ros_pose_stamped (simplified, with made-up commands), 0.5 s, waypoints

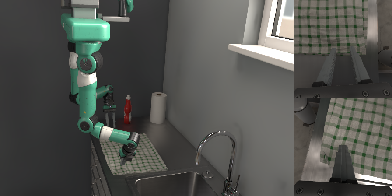R 177 -178 43, -5 53 -85, 100 9 0, 0. L 201 210 88, 2 -41 -91, -100 -6 0, 32. Base. Camera -215 -1568 927, 33 89 -33, 94 -33 6
right_pose: {position: {x: 0.1767, y: -0.1783, z: 0.0434}, orientation: {x: -0.649, y: -0.709, z: -0.186, w: 0.206}}
right_gripper: {position: 0.0000}
left_pose: {position: {x: 0.2010, y: 0.2104, z: 0.0880}, orientation: {x: 0.710, y: -0.672, z: 0.154, w: 0.145}}
left_gripper: {position: 0.0317}
base: {forward: 0.0000, left: 0.0000, turn_left: 0.000}

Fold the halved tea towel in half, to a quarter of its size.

right_pose: {position: {x: 0.1799, y: -0.1759, z: 0.0535}, orientation: {x: -0.650, y: -0.708, z: -0.185, w: 0.204}}
left_pose: {position: {x: 0.2010, y: 0.2104, z: 0.0880}, orientation: {x: 0.708, y: -0.673, z: 0.156, w: 0.147}}
base: {forward: 0.0004, left: 0.0000, turn_left: 0.000}
